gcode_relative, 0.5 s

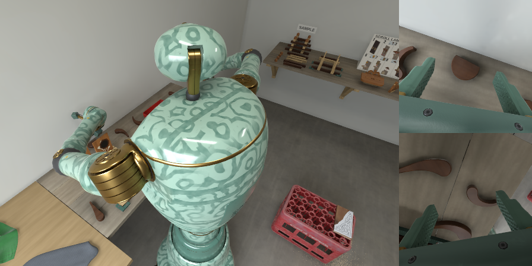R 451 -531 877, 2 -2 -100, -69 -73 0, 85. L 641 145 872, 48 16 -86, 32 -95 0, 85. Base. Camera -261 324 1667, 47 -53 -71, -73 -69 3

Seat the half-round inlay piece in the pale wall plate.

T1 G91 G1 X-6.1 Y-3.3 Z-3.9 A0.2 B0.2 C-1.1 S85.0
T2 G91 G1 X0.4 Y-0.1 Z-0.6 A0.3 B-0.1 C0.2 S85.0
